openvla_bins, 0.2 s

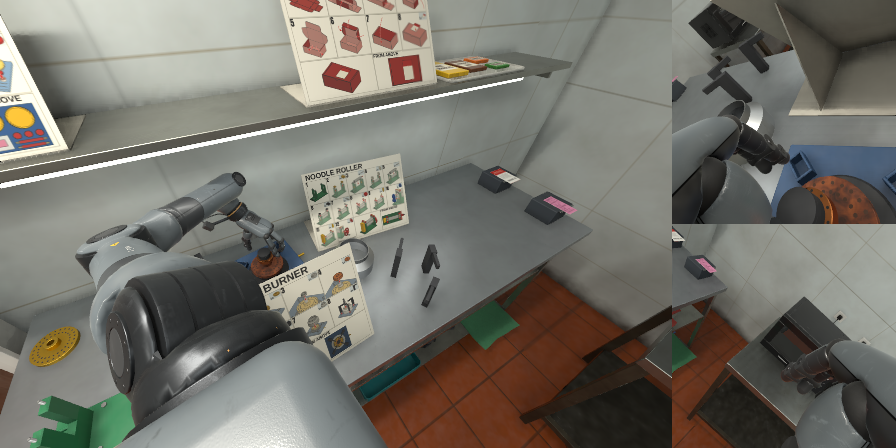R 567 191 62, 0 73 68, 81 -40 43, 96, tips 17 -13 122, 29 106 123, 6 107 125, -18 107 121. L -239 82 845, -1 73 68, -99 -11 11, 85, tips 17 2 123, 28 -98 126, 6 -102 124, -13 -40 67. Base. Head 54 43. Camera 768, 0 -73 -68

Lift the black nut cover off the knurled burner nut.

128 128 128 128 128 128 255 128 128 128 128 128 128 128 128 128 128 128 128 128 132 132 128 128 128 207 128 124 128 128 129 128 128 130 128 128 128 128 128 128 128 128 128
